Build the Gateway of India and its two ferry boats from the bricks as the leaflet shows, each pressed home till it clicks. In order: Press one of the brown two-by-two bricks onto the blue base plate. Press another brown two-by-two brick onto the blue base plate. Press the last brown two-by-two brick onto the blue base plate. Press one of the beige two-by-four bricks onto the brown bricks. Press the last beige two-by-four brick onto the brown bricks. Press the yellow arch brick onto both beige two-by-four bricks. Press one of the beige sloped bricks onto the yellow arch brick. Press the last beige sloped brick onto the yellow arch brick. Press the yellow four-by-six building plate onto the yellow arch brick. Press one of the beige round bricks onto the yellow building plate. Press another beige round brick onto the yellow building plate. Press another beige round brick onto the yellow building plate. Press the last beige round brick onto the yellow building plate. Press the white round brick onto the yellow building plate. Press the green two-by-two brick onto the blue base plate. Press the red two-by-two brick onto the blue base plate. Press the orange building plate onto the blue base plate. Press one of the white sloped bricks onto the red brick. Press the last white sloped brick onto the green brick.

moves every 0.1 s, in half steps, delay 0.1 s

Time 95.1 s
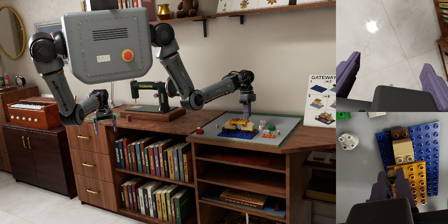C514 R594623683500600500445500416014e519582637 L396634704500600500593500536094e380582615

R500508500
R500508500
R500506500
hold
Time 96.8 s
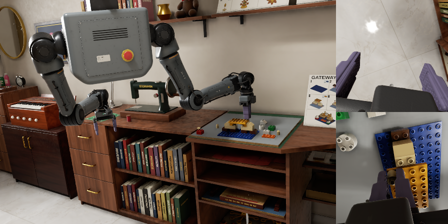C514 R594625683500600500445500416014e518582638 L396634704500600500593500536094e380582615

hold
hold
hold
R500496500
R500480500
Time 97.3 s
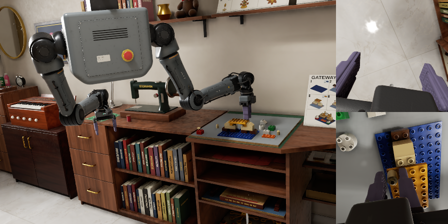C514 R594625683500600500445500416022e518582637 L396634704500600500593500536094e380582615

R505464497500500500505
R526468486
R548484473
R565506465
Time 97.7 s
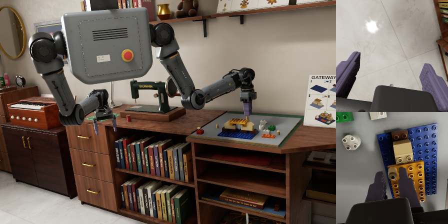C514 R598619681500600500445500416024e523580637 L396634704500600500593500536094e380582615

R572526460
R575538457
R575540457
R572538460
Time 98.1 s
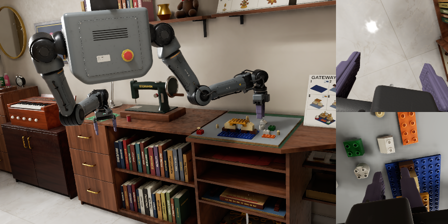C514 R614625672500600500445500416027e532575641 L396634704500600500593500536094e380582615

R565536463
R553534468
R541530475
R524524485
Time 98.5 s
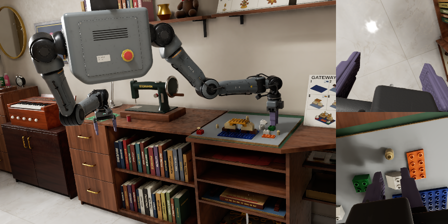C514 R627633664500600500445500416027e541568643 L396634704500600500593500536094e380582615

R510516494
R502510499
R500504500
hold
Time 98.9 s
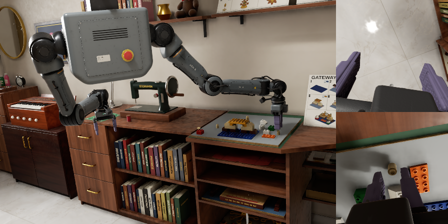C514 R629636663500600500445500416027e542567643 L396634704500600500593500536094e380582615

hold
R500514500
R500526500
R500528500
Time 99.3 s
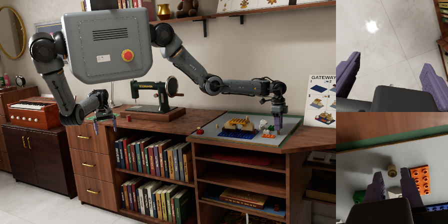C514 R629639663500600500445500416027e543566644 L396634704500600500593500536094e380582615

R500526500
R500516500
hold
hold
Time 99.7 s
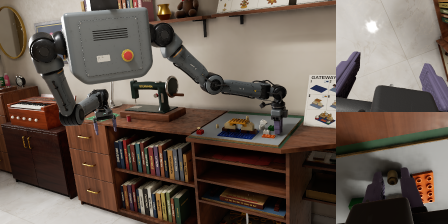C514 R629643663500600500445500416027e544565644 L396634704500600500593500536094e380582615

R498500500500500500473
hold
hold
hold
hold
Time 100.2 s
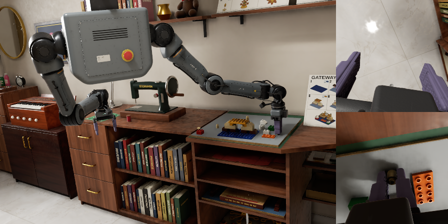C514 R629643663500600500445500416015e544566644 L396634704500600500593500536094e380582615

hold
R500498500
R496480501
R489462503
R467458508
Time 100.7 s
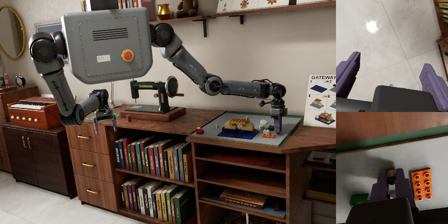C514 R628638663501600500445500416014e541568643 L396634704500600500593500536094e380582615

R445462513
R426462516
R415460520
R410460521
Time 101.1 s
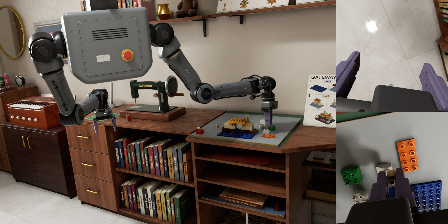C514 R613629667501600500445501416014e527578639 L396634704500600500593500536094e380582615

R410462521
R412468521
R421478519e452520476
R436490515e459514484
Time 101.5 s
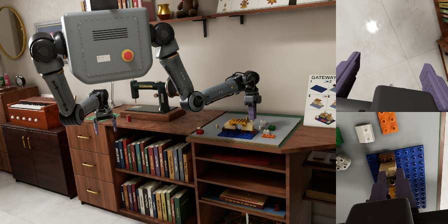C514 R594622671501600500445500416014e516584631 L396634704500600500593500536094e380582615

R454498511e472510487
R476504506e485506494
R494508500e496502499
hold
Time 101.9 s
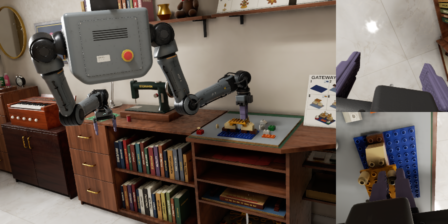C514 R587622673500600500445500416014e511585629 L396634704500600500593500536094e380582615

R500502500
R500502500
hold
hold
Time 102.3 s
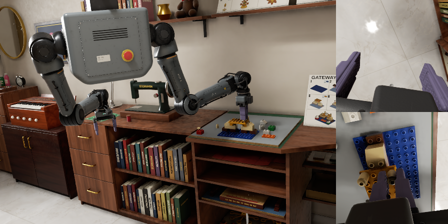C514 R588623673500600500445500416014e511585629 L396634704500600500593500536094e380582615

hold
R500502500
R498506501
R498508501
R500508500
R500506500
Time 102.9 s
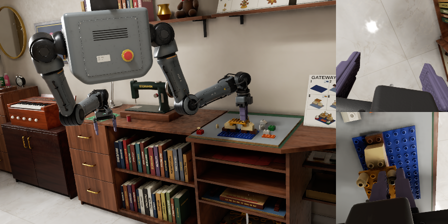C514 R587624673500600500445500416014e511585630 L396634704500600500593500536094e380582615

R500504500
hold
hold
R500506500
R498510500
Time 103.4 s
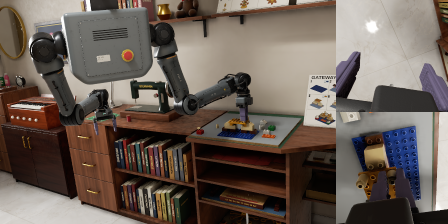C514 R587624673500600500445500416014e511585630 L396634704500600500593500536094e380582615

hold
hold
R500502500
R500500500500500500510
R500500500500500500508
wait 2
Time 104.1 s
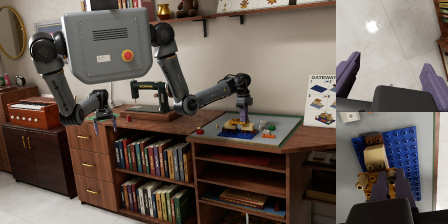C514 R587625673500600500445500416015e511585630 L396634704500600500593500536094e380582615

hold
hold
R500496500
R500478502
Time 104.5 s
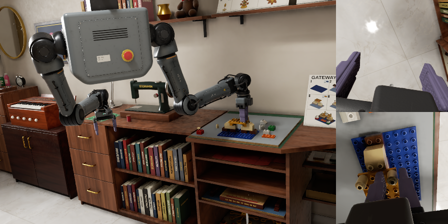C514 R587625673500600500445500416022e511585630 L396634704500600500593500536094e380582615

R497462505500500500506
R484464521
R471474540
R456494561
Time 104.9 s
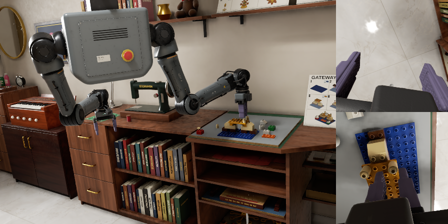C514 R585618676500600500445500416022e512585629 L396634704500600500593500536094e380582615

R447510573
R443518579
R444522577
R446524575
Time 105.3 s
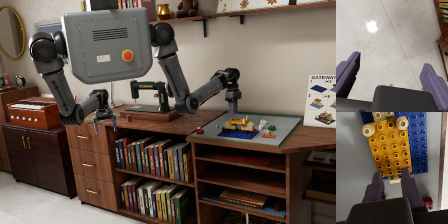C514 R573620693500600500445500416028e511585633 L396634704500600500593500536094e380582615

R446528575
R451538570
R458544562
R466542547
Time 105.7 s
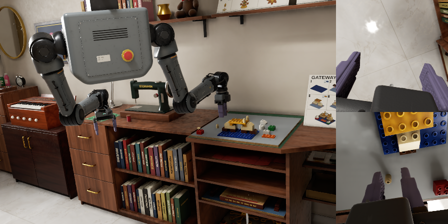C514 R562628709500600499445500416028e508585640 L396634704500600500593500536094e380582615

R475538533
R485528519
R494518509
R500510502
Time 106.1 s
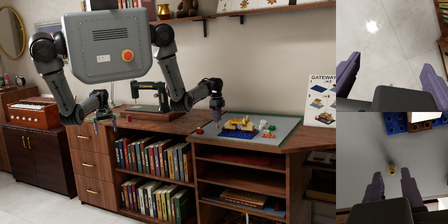C514 R557635715500600500445500416028e505585644 L396634704500600500593500536094e380582615

hold
hold
hold
R498514500
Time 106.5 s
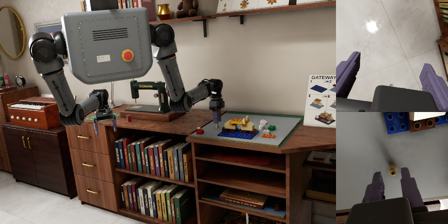C514 R557636715500600500445500416028e505585644 L396634704500600500593500536094e380582615

R499526498
R499530498
R500526500
R502516500
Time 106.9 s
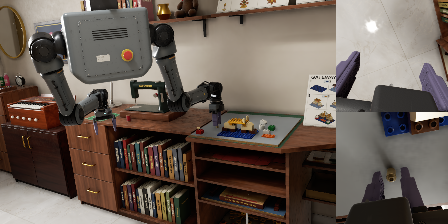C514 R557642715500600500445500416028e503585645 L396634704500600500593500536094e380582615

hold
R500500500
R500500500500500500472
hold
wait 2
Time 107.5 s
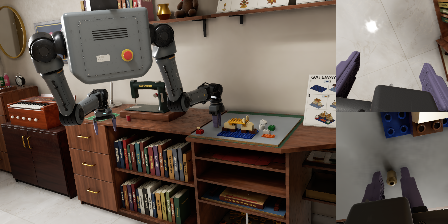C514 R557643715500600500445500416028e503585645 L396634704500600500593500536094e380582615

hold
hold
R500496500
R504478493
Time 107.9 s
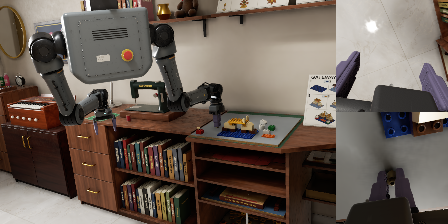C514 R557643715500600500445500416014e503585645 L396634704500600500593500536094e380582615

R509460480
R518448461
R524444444
R530442431
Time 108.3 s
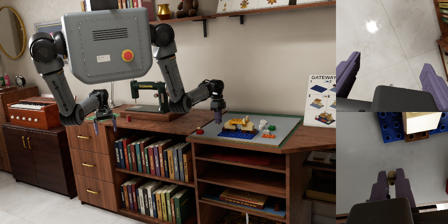C514 R560633709500600500445500416014e506586638 L396634704500600500593500536094e380582615

R533446424
R534458422
R533472426
R528488439
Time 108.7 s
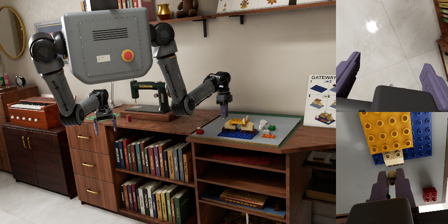C514 R567622692500600500445500416014e507586628 L396634704500600500593500536094e380582615

R519498455
R510504476
R504508493
R500506500
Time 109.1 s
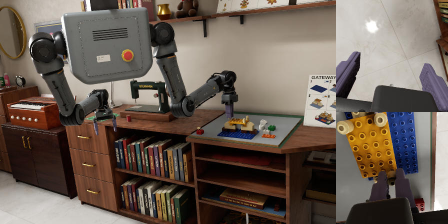C514 R571622684500600500445500416014e506587626 L396634704500600500593500536094e380582615

R500504502
R500502500
hold
hold
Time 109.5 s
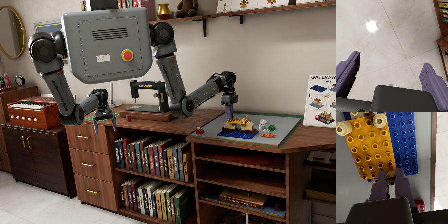C514 R571623684500600500445500416014e506587626 L396634704500600500593500536094e380582615

R500502500
R500504500
R500506500
R500508500
R500508500
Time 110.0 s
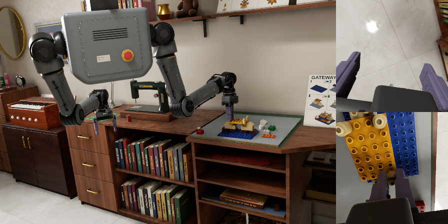C514 R571624684500600500445500416014e506587626 L396634704500600500593500536094e380582615

hold
hold
R498504500
R498508500
hold
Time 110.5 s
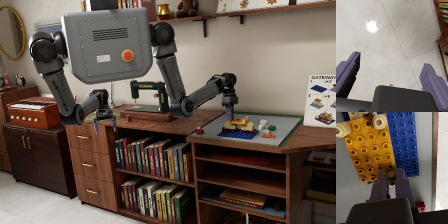C514 R571625684500600500445500416014e505587626 L396634704500600500593500536094e380582615

hold
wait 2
R500500500501500502510
R500500500501500502508
R500500500500500500500
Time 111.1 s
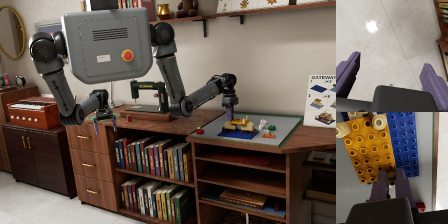C514 R571625684499600501445500416014e505587627 L396634704500600500593500536094e380582615

hold
R500496500
R498476501
R495458505500500500508
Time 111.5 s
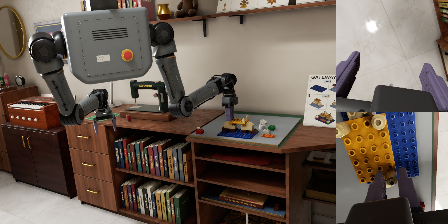C514 R571624684499600500445500416022e506587626 L396634704500600500593500536094e380582615

R481460520497502495500
R464474538494504492500
R445496556489504485500
R436516566485504478500
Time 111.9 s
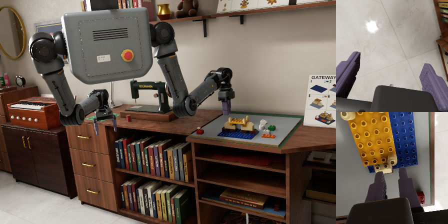C514 R565617690504600497443500418030e512585623 L396634704500600500593500536094e380582615

R434530566484504475500
R434536566484504475500
R434536566484504475500
R434534568483504477500
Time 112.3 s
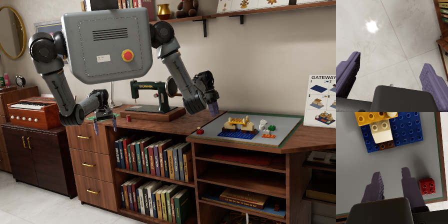C514 R550624705523596483441500419030e525580629 L396634704500600500593500536094e380582615

R436534566483506477500
R439532563482506475500
R448528553482504475500
R461524540483502477500
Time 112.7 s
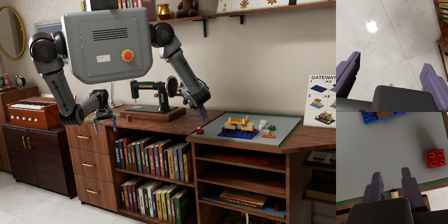C514 R536631719541586468438500422030e526576651 L396634704500600500593500536094e380582615

R478520523485500484500
R491516510490500489500
hold
hold
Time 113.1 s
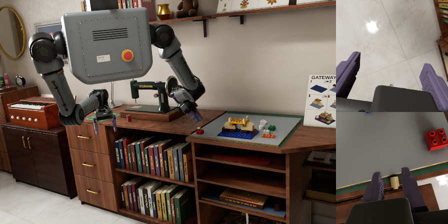C514 R532635723550577460437500422030e522574660 L396634704500600500593500536094e380582615

hold
hold
R500518500
R500532502
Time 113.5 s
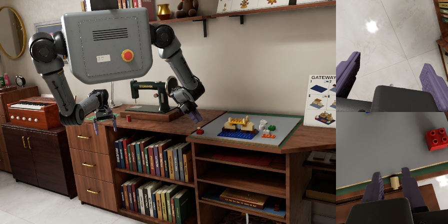C514 R532636723550577460438500422030e521575660 L396634704500600500593500536094e380582615

R498534500
R498528500
R500526500
R500524502500500500470
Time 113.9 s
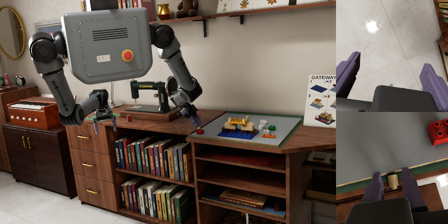C514 R532643723550577460437500422030e518576661 L396634704500600500593500536094e380582615

R500514500
R500504500
hold
hold
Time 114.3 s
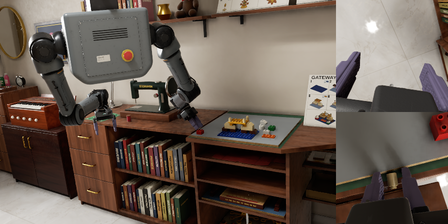C514 R532645723550577460437500422022e517576661 L396634704500600500593500536094e380582615

hold
R500496500
R500480500
R500462500
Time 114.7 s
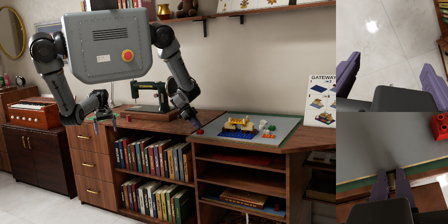C514 R532644723550577460437500422014e518575661 L396634704500600500593500536094e380582615

R502456499503500503500
R505460495508500510500
R510480492516500520500
R513498489523500531500
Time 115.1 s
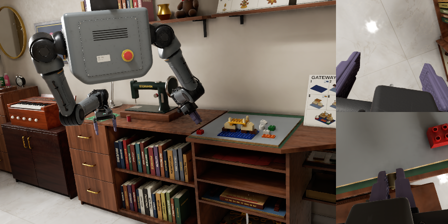C514 R533636723545582464438500422014e523576654 L396634704500600500593500536094e380582615

R516504487530500538500
R519504488534500544500
R522504487536500544500
R524502487536502544500
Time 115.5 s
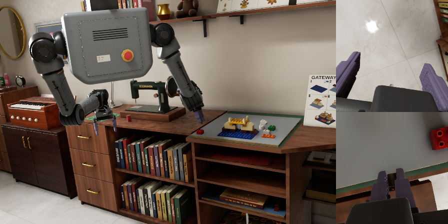C514 R536636720516598486438500422014e510585639 L396634704500600500593500536094e380582615

R524500487534502544500
R522498487535500542500
R519498488535500542500
R515500489531500541500
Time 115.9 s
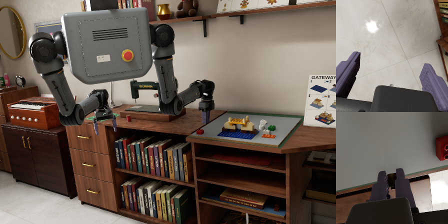C514 R542636717483598514437500422014e486585649 L396634704500600500593500536094e380582615

R512506493527498533500
R509514496518498525500
R504518499509500515500
R502518500
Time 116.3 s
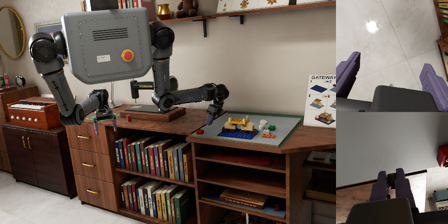C514 R544638715461587531437500422014e485581661 L396634704500600500593500536094e380582615

R500516500
R500514500
R500510500
R500508500
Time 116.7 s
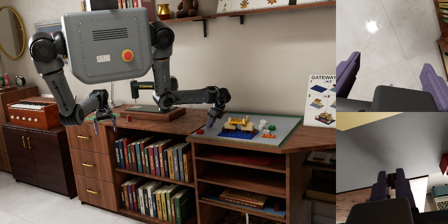C514 R544642715461587531437499422014e485581662 L396634704500600500593500536094e380582615

R500504500502500500500
hold
hold
R500500500500500500520
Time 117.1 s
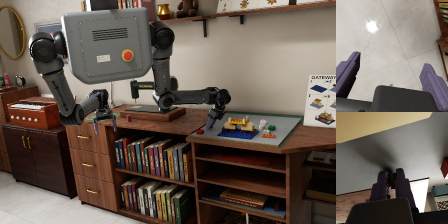C514 R544643715461586532437500422014e485581662 L396634704500600500593500536094e380582615

hold
hold
hold
hold
hold
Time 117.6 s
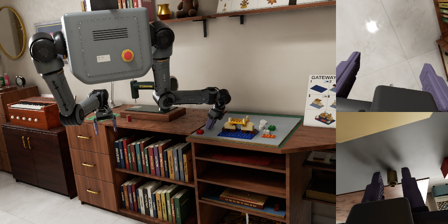C514 R544643715461586532437500422034e485581662 L396634704500600500593500536094e380582615

R500498500
R500484500
R500468500
R502462500497500497500
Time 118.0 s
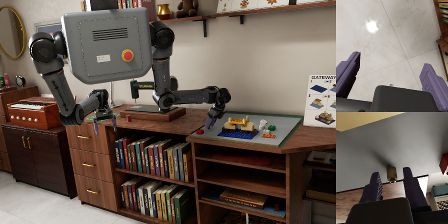C514 R544639715461586532437500422034e484581661 L396634704500600500593500536094e380582615

R500464502494500492500
R498478501487500484500
R498494501480500474500
R498502501473500467500
